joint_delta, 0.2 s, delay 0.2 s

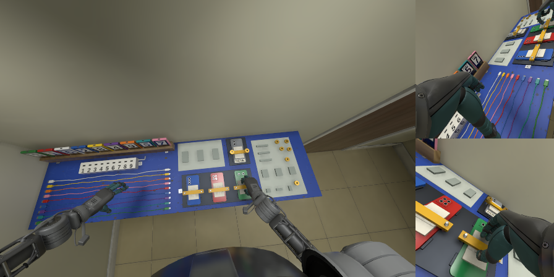R joints -50 26 -15 125 -21 -40 46, 216 -219 41, -2 4 -100, 100 -5 -2, 30, tips 15 24 125, 24 69 126, 6 70 126, -10 40 65. L joints 40 106 -100 125 -7 2 66, 252 414 155, 0 0 -100, -82 57 0, 96, tips 15 12 123, 21 -106 124, 4 -106 125, -13 -107 122. Torso joints 584. Base. Head -9 69. Camera 215 -8 864, 36 -5 -93, -15 -99 0

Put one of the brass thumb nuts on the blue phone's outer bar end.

R481512508548512472492499t500500500i500500500m500499500r500500500 B500500500 E499500
